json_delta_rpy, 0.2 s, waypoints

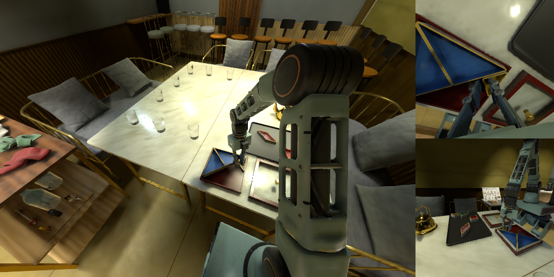R 423 163 41, -15 -20 -97, 74 -67 2, 22. Base. Camera -7 165 677, 62 26 -74, 38 -92 0

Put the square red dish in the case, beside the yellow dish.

{"arm": {"position": {"x": -0.1, "y": 0.0, "z": 1.6}}}
